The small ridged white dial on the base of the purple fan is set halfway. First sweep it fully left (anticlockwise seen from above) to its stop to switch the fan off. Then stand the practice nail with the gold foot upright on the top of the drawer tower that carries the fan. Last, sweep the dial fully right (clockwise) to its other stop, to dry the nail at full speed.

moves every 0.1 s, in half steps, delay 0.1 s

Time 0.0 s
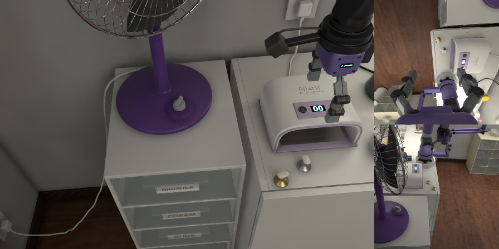C550 R549602345500600500494500600082

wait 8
R483508517498506504464
R462516536498514507500
R446526551498518510500
R436536561498518516500
R433542563497518520500
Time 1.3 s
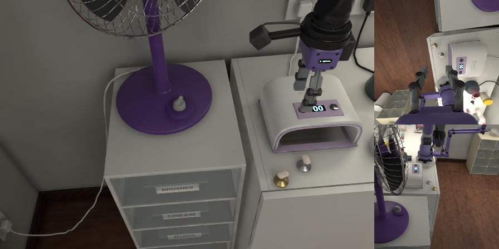C550 R540606353494600499504501600046

R432542565498516521500
R433544563501512521500
R435546565504512521500
R435546565505510523500
R433548563505508523500
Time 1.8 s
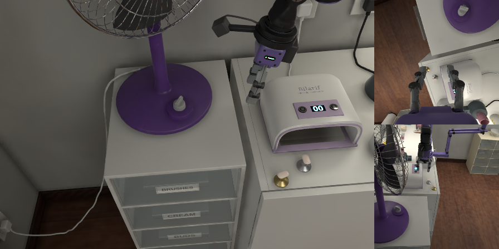C550 R524617369477597500515504599046

R433550563505508523500
R436548564508506523500
R438548562508506523500
R435550562508506520500
R436552561508504517500
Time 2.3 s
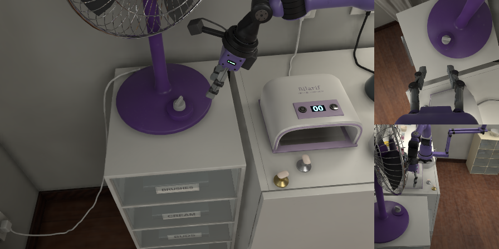C550 R504633388457590507521502598046

R439550558507504516500
R448544550507504513500
R458538537504504507500
R475524521
R490510507
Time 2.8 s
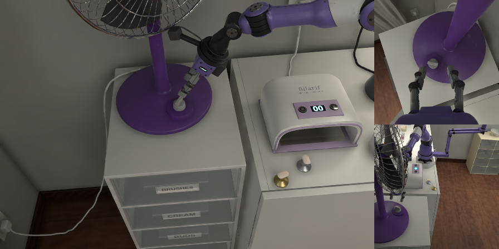C550 R490645401450585513524500597046

R497502503
hold
hold
hold
hold
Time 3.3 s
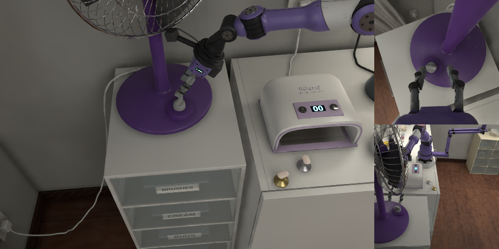C550 R490645402449585513524500597046

hold
hold
hold
hold
hold
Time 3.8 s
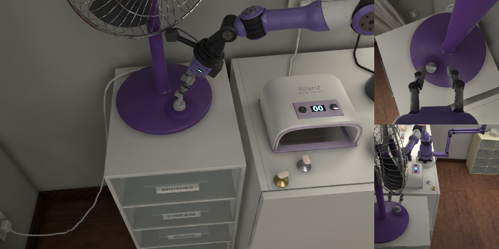C550 R490645402449585513524500597046

hold
R486512502
R474524505500500503500
R474528505
R477528505
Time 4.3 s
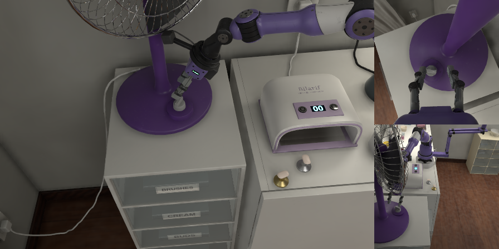C550 R486649402448585513524500597046

R484526504
R490520501
R500510500
R510502496
R514500492
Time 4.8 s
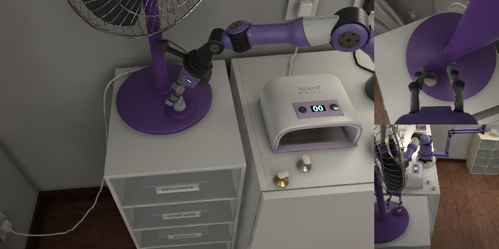C550 R484654403448585513524500597046

R514500489
R516502490
R516502493
R510500496
hold
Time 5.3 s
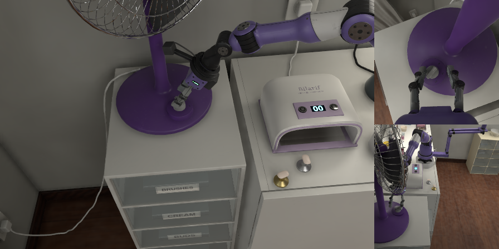C550 R487654401448584513525500597046

hold
hold
hold
hold
hold
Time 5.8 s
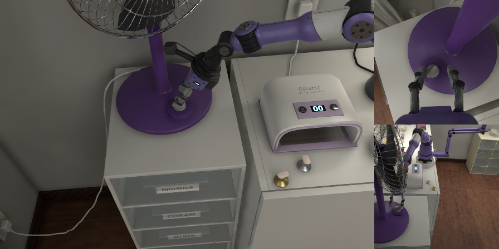C550 R488654401448584513525500597046

hold
hold
hold
hold
hold
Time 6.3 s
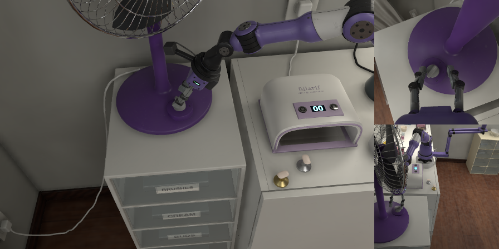C550 R488654401448584513525500597046

hold
hold
hold
hold
hold
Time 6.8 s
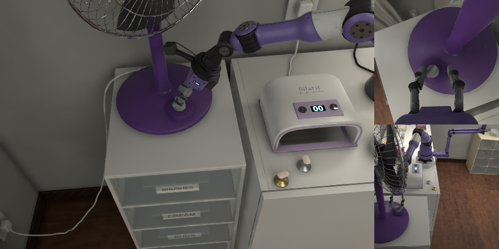C550 R488654401448584513525500597046

R513478490
R526456475500496497500
R544452456499490490500
R562462438499484482500
R572476428501480477500
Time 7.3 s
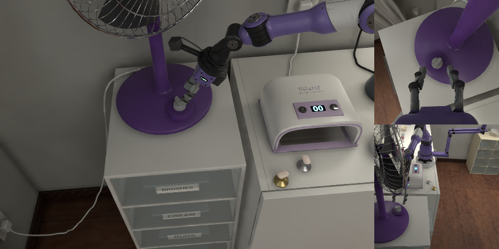C550 R493646395450586511521500598046

R577488427499478476500
R577496427499476473500
R577500427499476470500
R577504430499474470500
R575506431499472473500
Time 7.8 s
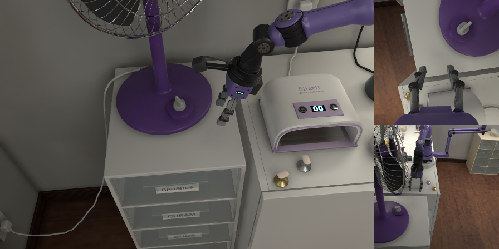C550 R516643373472596502498497600046

R572508431501472475500
R572512431502472476500
R572516434502470476500
R569518437502470479500
R558524448502474484500
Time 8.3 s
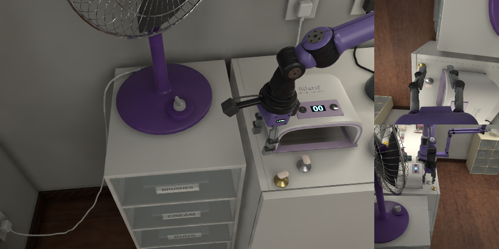C550 R536646354493600500471498596046

R543526459502478490500
R525520477500488494500
R509512492
R501504499499498499500
hold
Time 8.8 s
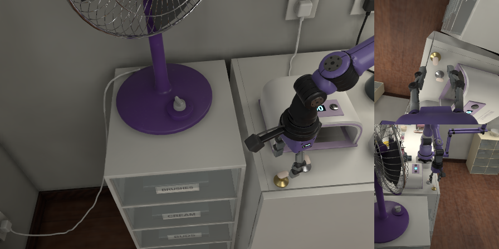C550 R544651347499600501459499591046

R500500500
hold
hold
hold
hold
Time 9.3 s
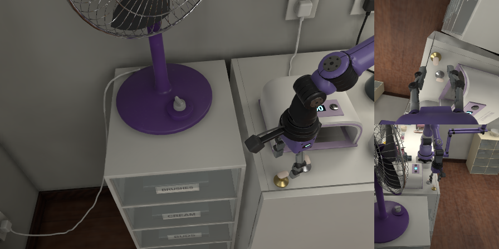C550 R544651347499600500458499591046

hold
hold
hold
hold
hold
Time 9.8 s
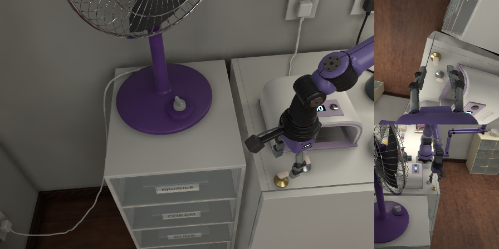C550 R544651347499600500458499591046

hold
hold
hold
hold
hold
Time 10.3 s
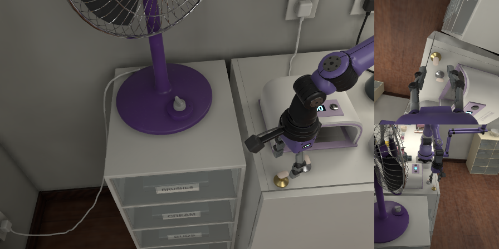C550 R544651347499600500458499591046

hold
hold
hold
hold
hold
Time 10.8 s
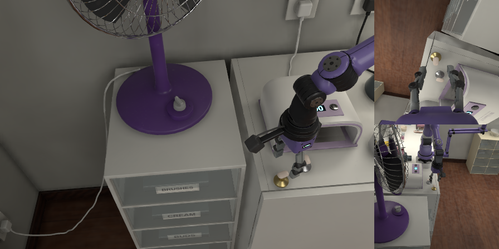C550 R544651347499600500458499591046

hold
hold
hold
hold
R499516499
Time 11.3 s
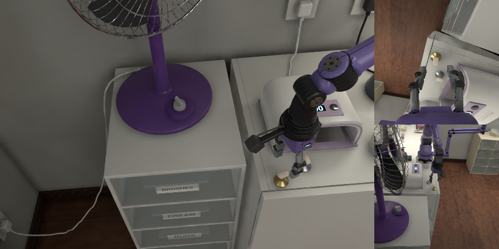C550 R544651347499600500458499591046

R500534497
R500538497
R500536500
R500528500
R500520500499500499466
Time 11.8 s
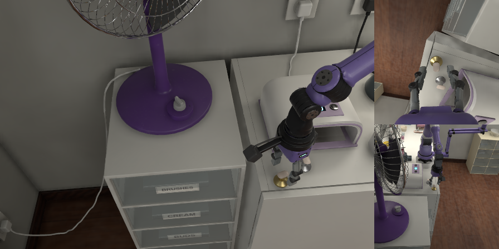C550 R544660346500600500458500591046

R500510500
R500504500
hold
hold
hold
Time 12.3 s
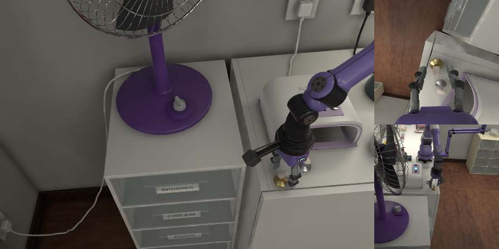C550 R544662346500600500458500591034

hold
hold
hold
R500500500500500500496
hold
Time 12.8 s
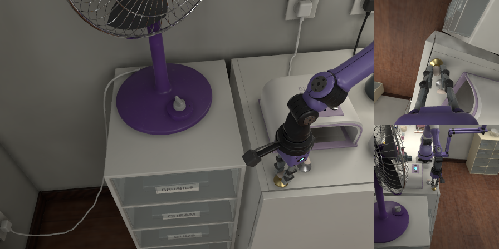C550 R544662346500600500458500591015

hold
R496474504500502500500
R487448510500504500500
R464440526500512500500
R441446542500524500500
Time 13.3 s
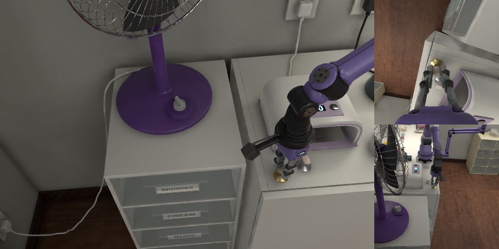C550 R542655348500600500460500592015

R425468552500530500500
R418490559501532501500
R415504562501534501500
R412514562501534501500
R415526559501532501500
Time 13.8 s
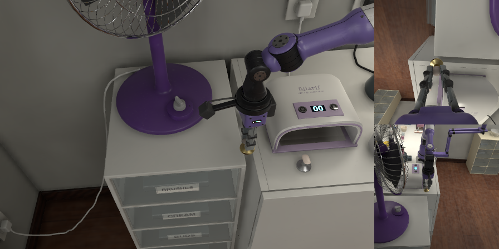C550 R521650364501600499489501599015

R422536555501526504500
R444542540501516504500
R470544523
R486528511
hold
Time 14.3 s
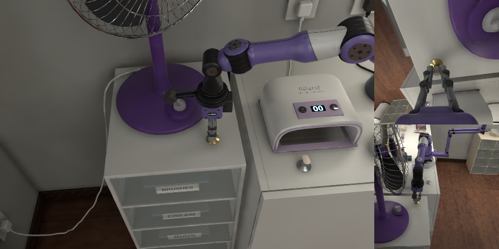C550 R506660374500600500505500600015

hold
hold
hold
hold
hold
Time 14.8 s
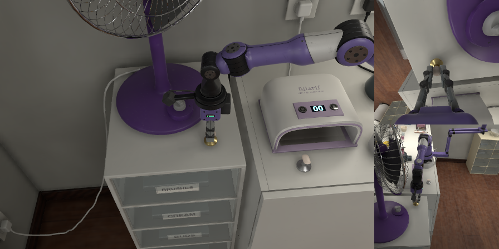C550 R506660375500600500505500600015

hold
hold
hold
hold
R500502500
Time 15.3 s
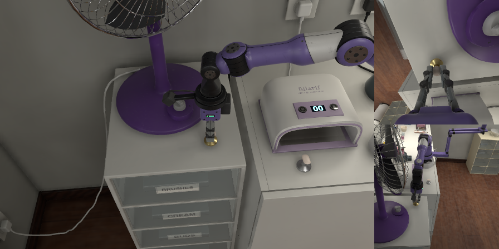C550 R506660375500600500505500600015

R500508500
R500512500
R500510500
R500506500500500500531
R500504500
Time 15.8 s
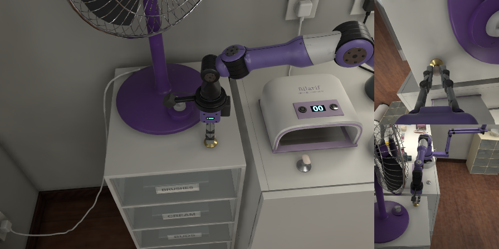C550 R506662375500600500505500600015

hold
hold
hold
hold
hold
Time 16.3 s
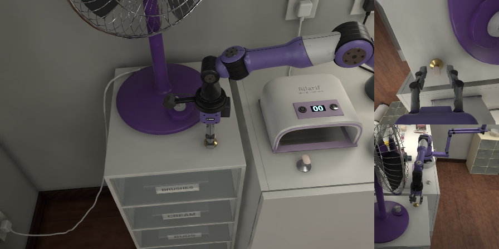C550 R506662375500600500505500600046

hold
hold
hold
hold
hold
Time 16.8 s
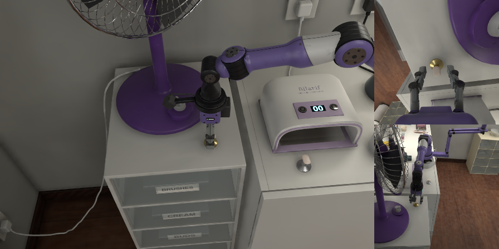C550 R506662375500600500505500600046

R494474503500502506500
R488450508501504513500
R478448521502508523500
R467454532505510531500
R458464537505512534500
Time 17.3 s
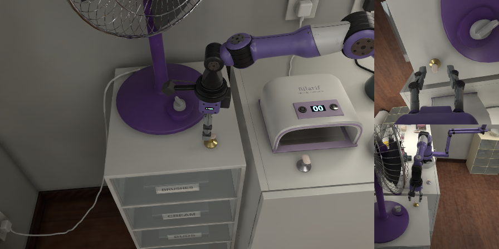C550 R502653378486599502510500600046

R455474540506514536500
R454480541506514536500
R452484543505512534500
R452494540505510531500
R458502534505508526500
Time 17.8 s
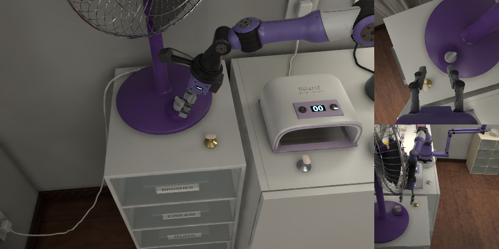C550 R489647389456589510522500598046

R473506521502506514500
R488506508501502504500
R496504501
hold
hold
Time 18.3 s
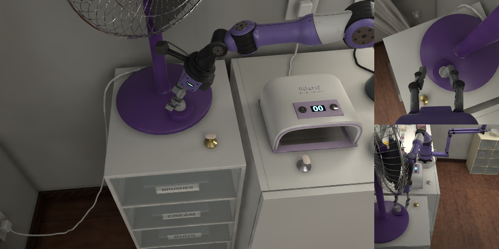C550 R484648393449585513525500597046

hold
R489512503
R477526505
R477528505
R484522504
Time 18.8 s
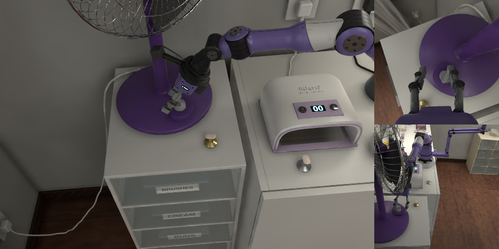C550 R480652394449585513525500597046

R497512503
R510504502
R517500503
R518500505
R520502503
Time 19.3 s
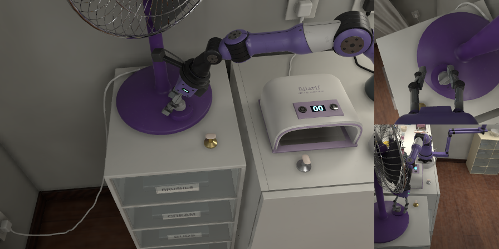C550 R482653395448585513524500597046

R520502503
R520502500
R518502496
R516500490
R514500489
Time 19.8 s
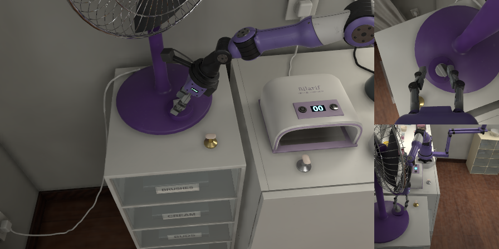C550 R487654394449585513525500597046

hold
R504500496
hold
hold
hold
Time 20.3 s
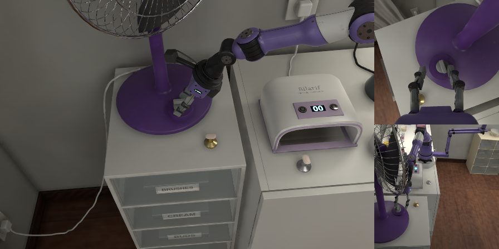C550 R488654394448585514525499597047

hold
hold
R507472499499500499536
R516442499
R524418496
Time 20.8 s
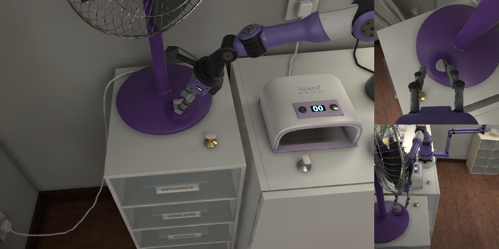C550 R490647394449585513524500597046

R534410492
R531422489500500500500
R524444488
R513472493
R504490499
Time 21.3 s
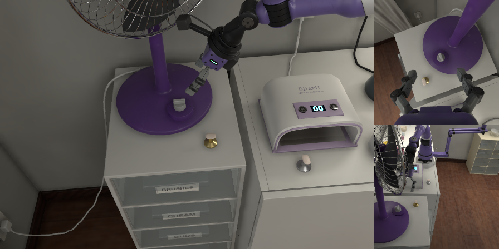C550 R497630391449585513524500597082

hold
hold
hold
hold
hold
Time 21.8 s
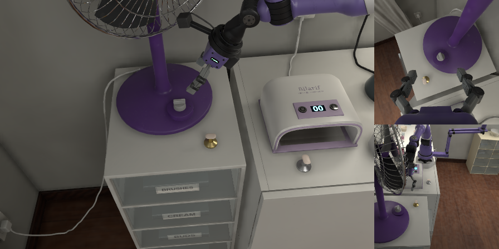C550 R497630391449585513524500597082

hold
hold
hold
hold
hold
